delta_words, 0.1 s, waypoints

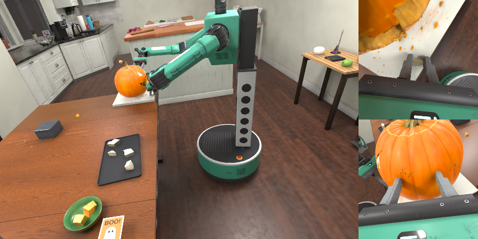R -426 516 1677, -24 42 -88, -96 0 27, 70. L -306 680 1500, -29 86 42, 90 9 44, 23. Base. Camera 1489, -7 54 84, 99 12 0

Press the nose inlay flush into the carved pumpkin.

R down 2 near 2 tipaway 1 close 1 L right 0 ccw 1 close 2 B500500499
